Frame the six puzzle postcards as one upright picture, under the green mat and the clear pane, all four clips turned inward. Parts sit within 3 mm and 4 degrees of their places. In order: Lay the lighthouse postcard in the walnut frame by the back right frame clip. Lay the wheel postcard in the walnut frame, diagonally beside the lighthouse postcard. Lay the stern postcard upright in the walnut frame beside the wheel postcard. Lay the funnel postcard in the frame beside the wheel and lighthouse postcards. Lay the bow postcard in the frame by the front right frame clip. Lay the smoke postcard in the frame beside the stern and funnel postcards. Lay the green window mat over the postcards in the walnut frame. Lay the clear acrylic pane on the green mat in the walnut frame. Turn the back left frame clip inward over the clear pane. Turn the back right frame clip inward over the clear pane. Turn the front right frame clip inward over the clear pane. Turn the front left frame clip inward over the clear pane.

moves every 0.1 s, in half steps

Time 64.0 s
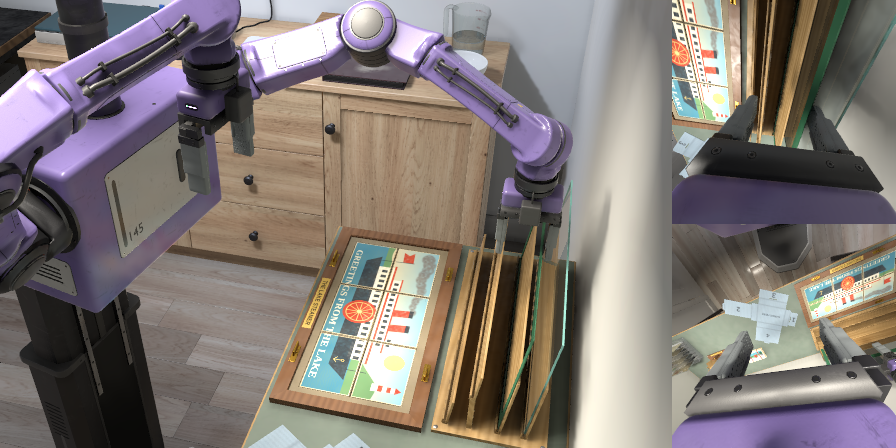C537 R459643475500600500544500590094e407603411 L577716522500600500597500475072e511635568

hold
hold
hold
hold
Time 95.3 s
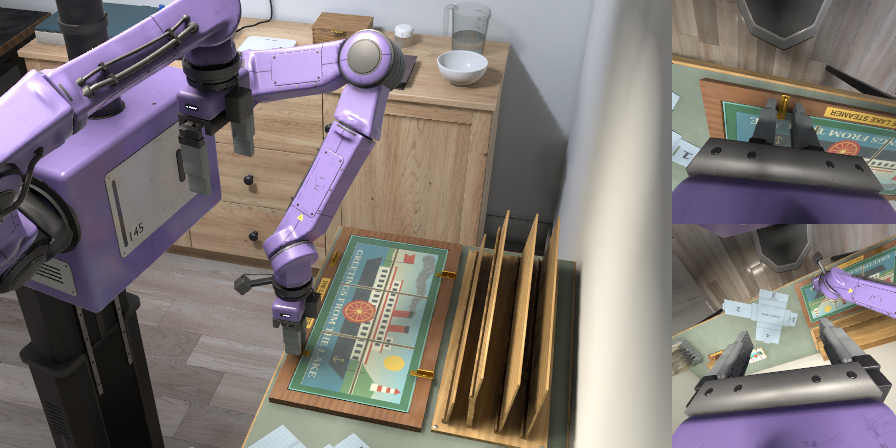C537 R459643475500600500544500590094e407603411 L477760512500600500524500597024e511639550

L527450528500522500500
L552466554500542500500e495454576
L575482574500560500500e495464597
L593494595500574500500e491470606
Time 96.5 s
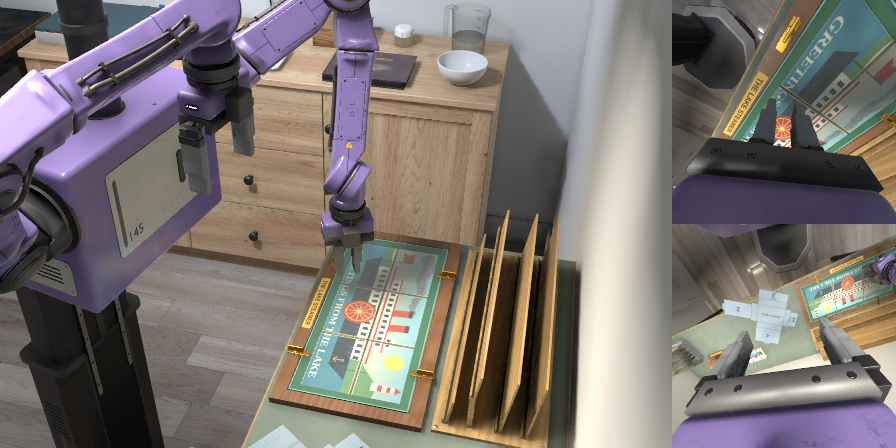C537 R459643475500600500544500590094e407603411 L500755561500600499599500513024e500622591

L462502635502580500500
L467514612502564500500
L475530583502548500500
L486544550
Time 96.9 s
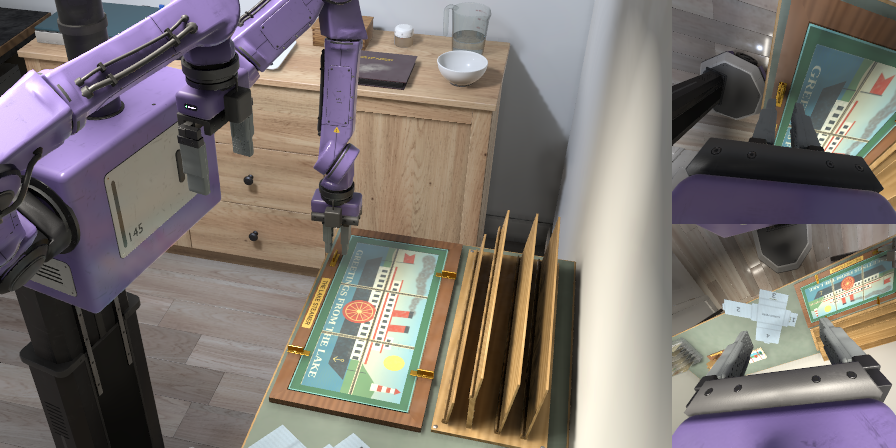C537 R459643475500600500544500590094e407603411 L495757578500600500598500478024e495620598

L493550525502514500500
L498538510
hold
L500508502500500498500
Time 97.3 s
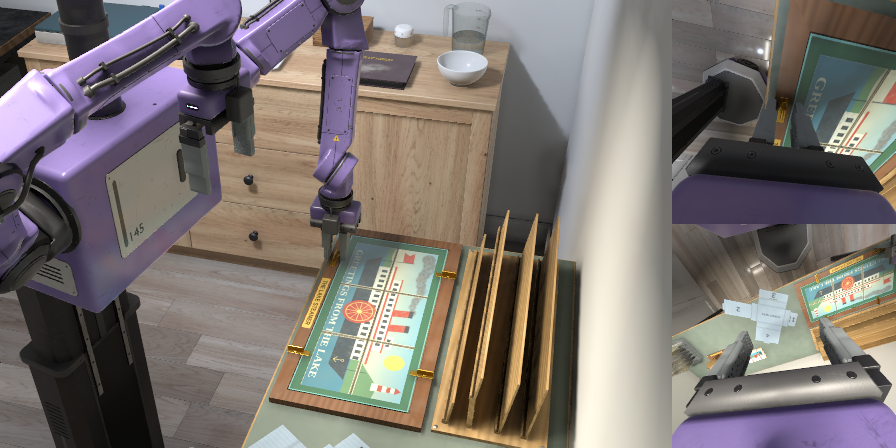C537 R459643475500600500544500590094e407603411 L495763580499600500597501475024e496627603

hold
L500500500
hold
L500500500500500500491
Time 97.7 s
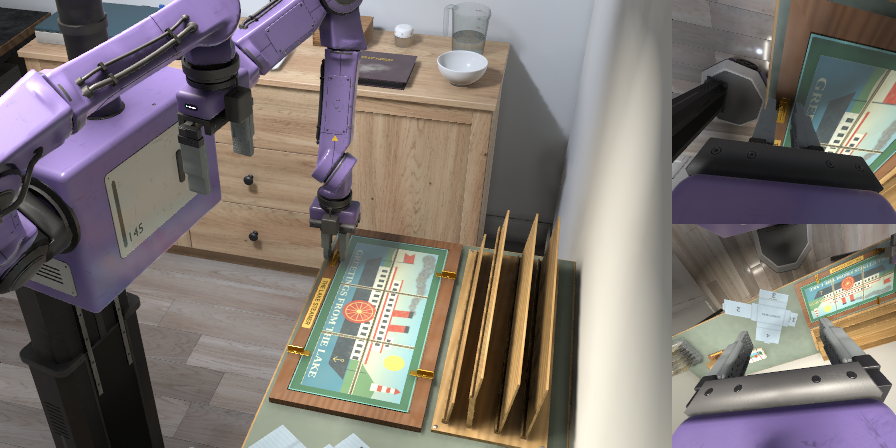C537 R459643475500600500544500590094e407603411 L495763580500600500597500475019e495628604

L498500500
L498500500500500500485
hold
hold
hold
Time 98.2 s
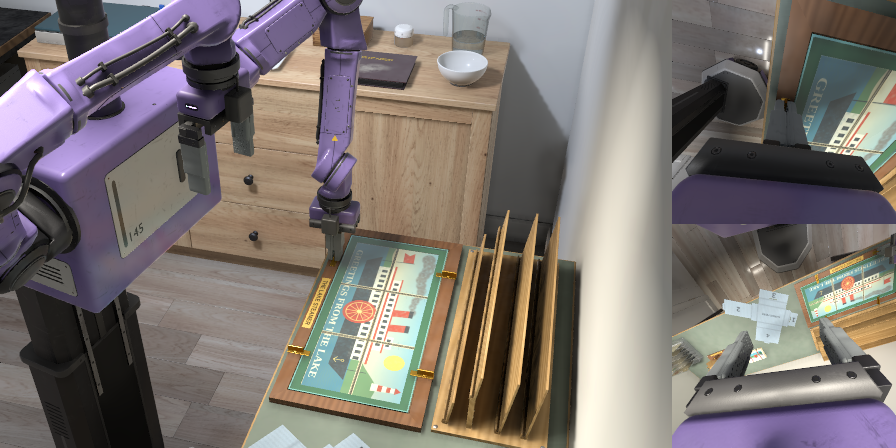C537 R459643475500600500544500590094e407603411 L495763580500600500597500475004e495628604

L498500500500484500500
L500500500500454500500
L500500500500416500500
L500500500500384500500
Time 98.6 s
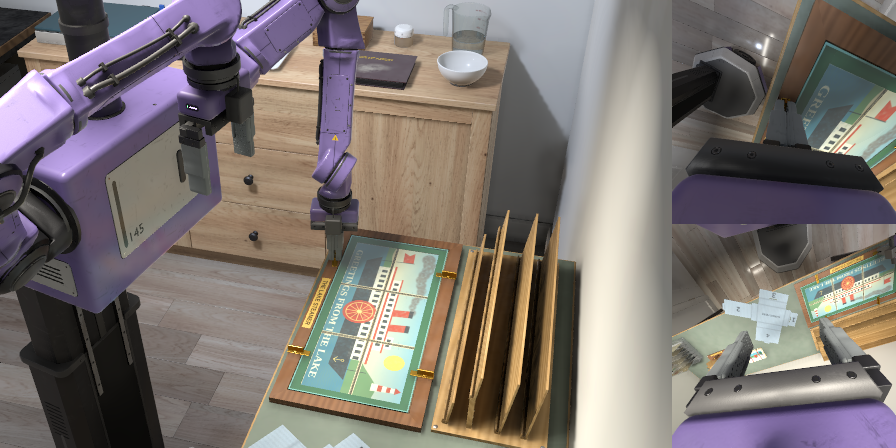C537 R459643475500600500544500590094e407603411 L495763580500600500600500501004e493629607

L500500500498362500500e465524550
L498500500498352500500e477516532
L500500500498352500500e489506516
L500500500498358500500e494502507
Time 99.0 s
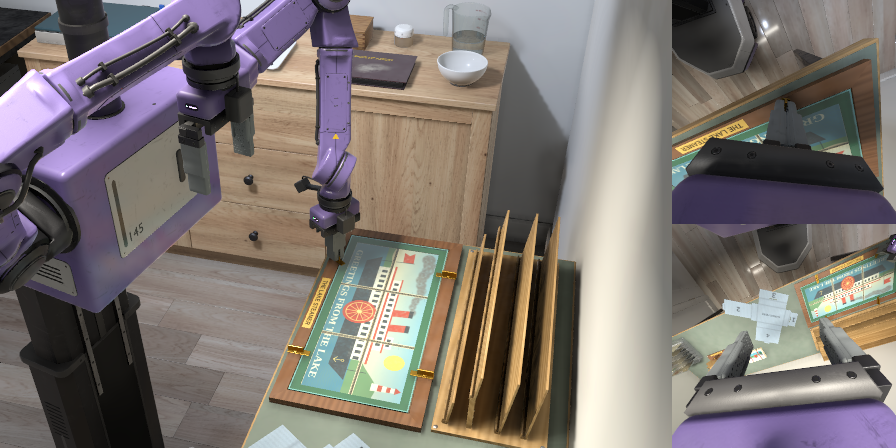C537 R459643475500600500544500590094e407603411 L495763580500600500571500570004e489631613

L500500498498378500500e497502504
L500500500500406500500
L500500500500438500500
hold
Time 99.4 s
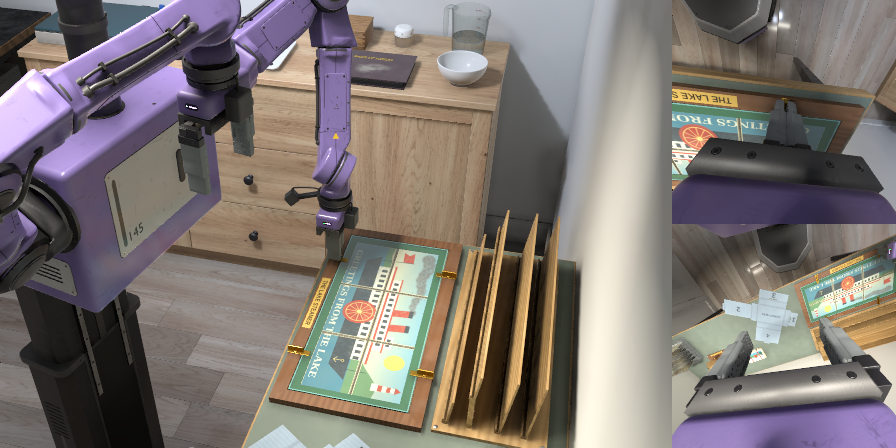C537 R459643475500600500544500590094e407603411 L495763580500600500528500596004e489631614

L500500500500486500520
hold
hold
hold
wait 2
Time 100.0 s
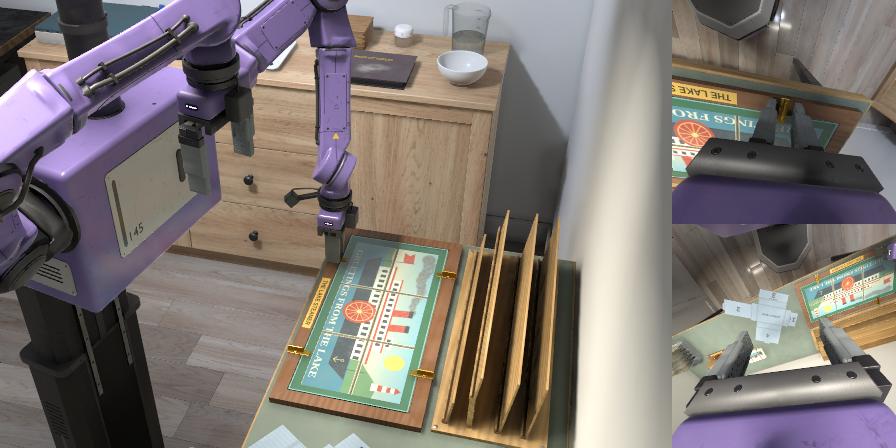C537 R459643475500600500544500590094e407603411 L495763580500600500525500597024e488632614

L498482500e507472477
L500460500500500498511e510440451
L511426498
L523404499500500500525
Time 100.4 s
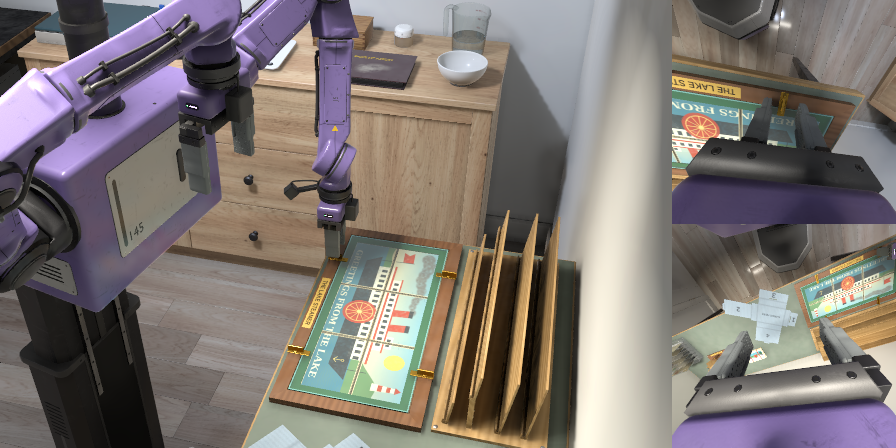C537 R459643475500600500544500590094e407603411 L495756580501600500525500597049e489625609

L533406499500500500500
L542422503500498498500
L543442499e521438267
L543452499500500498500e512468280
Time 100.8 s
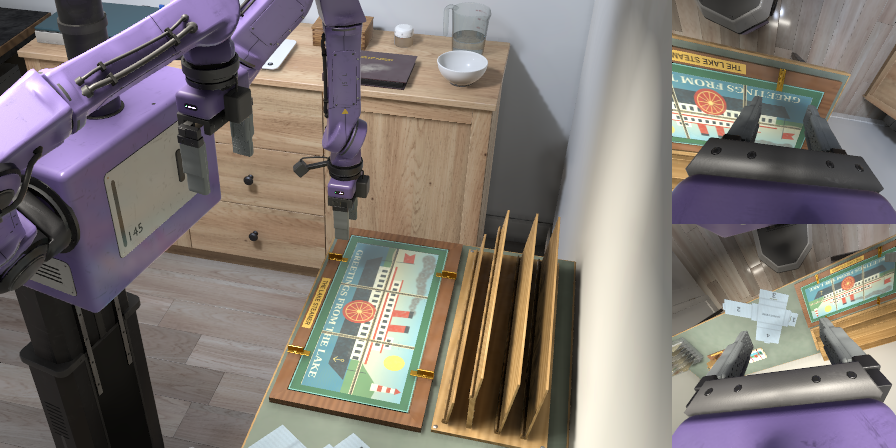C537 R459643475500600500544500590094e407603411 L501744581502600501524499597059e491607579

L542450494500502502524e493486313
L551432498e474492329
L564418499500500502510e459494351
L561420500e458496385
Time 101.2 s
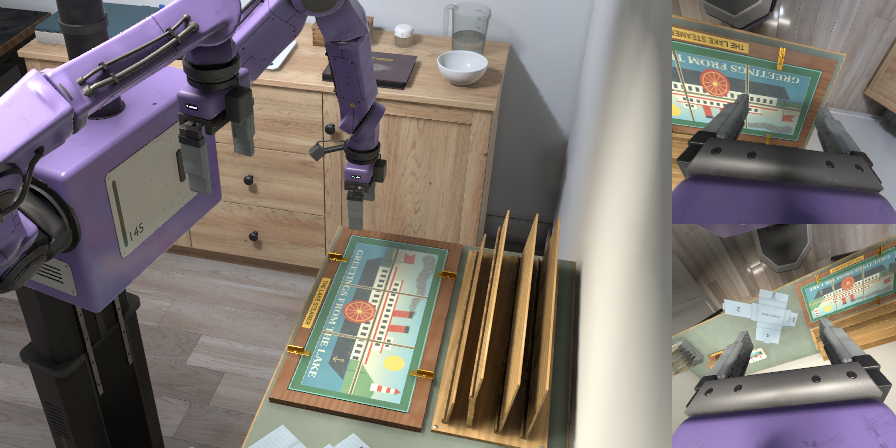C537 R459643475500600500544500590094e407603411 L510734580501600500525499597093e489604550

L551434498
L531460498
L516480501
hold
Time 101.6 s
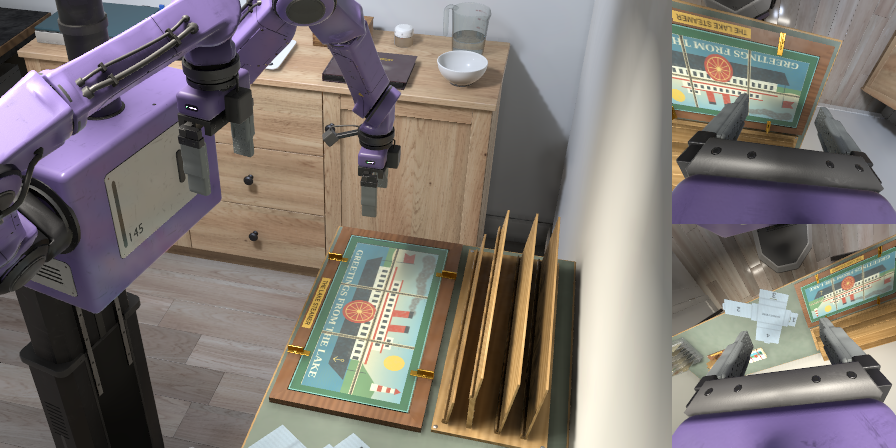C537 R459643475500600500544500590094e407603411 L515727580501600501524499597093e485604541

L502498502
hold
hold
hold
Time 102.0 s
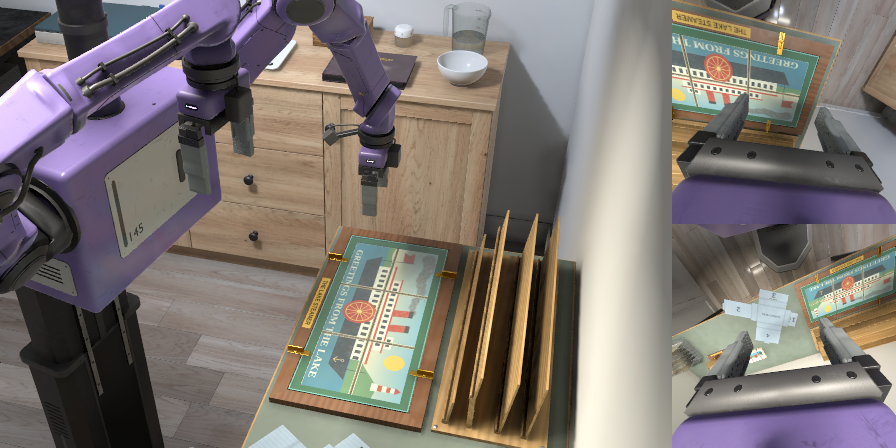C537 R459643475500600500544500590094e407603411 L515727580501600500524499597093e485604541

hold
hold
L500500500
hold
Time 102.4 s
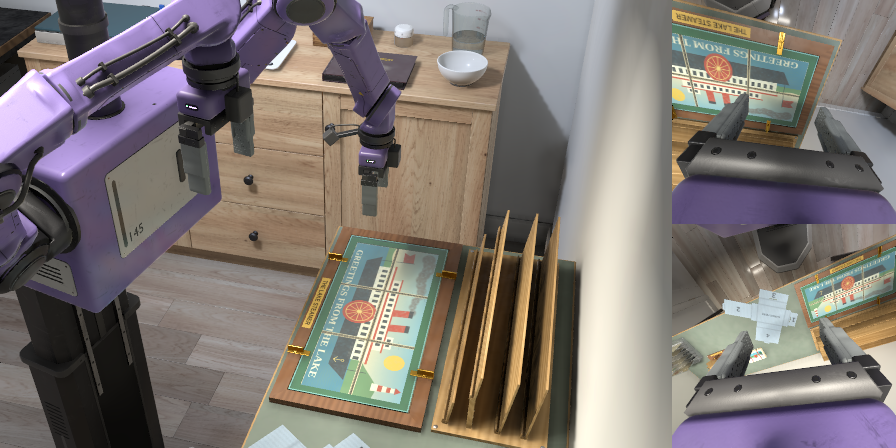C537 R459643475500600500544500590094e407603411 L515727580501600500524499597093e485604541

hold
hold
hold
hold
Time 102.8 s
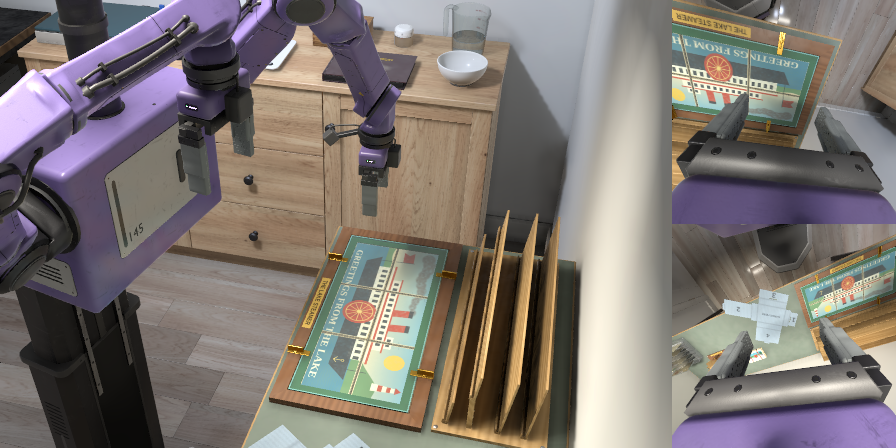C537 R459643475500600500544500590094e407603411 L515727580501600500524499597093e485604541

done
